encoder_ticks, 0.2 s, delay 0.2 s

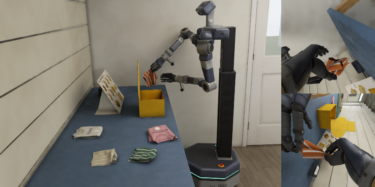R joints 61 99 -121 109 30 5 -8, 512 -149 214, 78 10 -62, -12 99 0, 2, tips 16 42 123, 21 58 125, 4 60 124, -13 55 121, -27 57 109. L joints 54 -10 -108 81 -108 -26 12, 432 -148 125, 99 13 -4, -13 99 0, 88, tips 15 4 124, 21 -98 126, 4 -98 125, -12 -98 122, -27 -98 106. Torso joints 637. Base. Camera 260 2282 728, 15 -95 -29, -99 -14 -4
2738,3174,671,3285,2388,2103,1953,2,16,42,123,21,58,125,4,60,124,-13,55,121,-27,57,109,2660,1939,820,2969,819,1754,2184,88,15,4,124,21,-98,126,4,-98,125,-12,-98,122,-27,-98,106,637,0,0,2048

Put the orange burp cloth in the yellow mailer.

2742,3189,684,3292,2291,2104,2065,0,16,49,120,21,52,123,4,58,124,-13,55,121,-27,57,109,2708,1940,780,2962,731,1762,2238,84,15,3,124,21,-97,126,4,-97,125,-12,-97,122,-28,-98,106,637,0,0,2048
